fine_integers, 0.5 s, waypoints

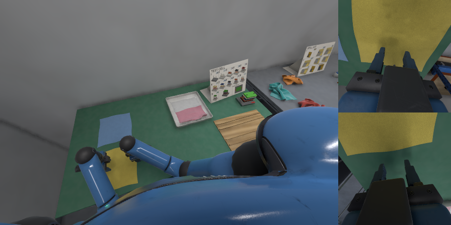R 344 112 862, 0 0 -100, 100 0 0, 49. L 344 296 862, 0 0 -100, -100 0 0, 48. Base. Head -17 54. Camera 100 -20 1613, 55 -17 -81, -30 -95 0
34375,11163,86201,22190,22204,36,4885,34413,29570,86242,-22218,22206,-58,4835,0,0,0,-3015,9507

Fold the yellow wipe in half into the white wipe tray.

34350,11113,86224,22192,22206,50,4885,34385,29500,86280,-22212,22200,-51,4835,-709,5644,-2,-3028,9505
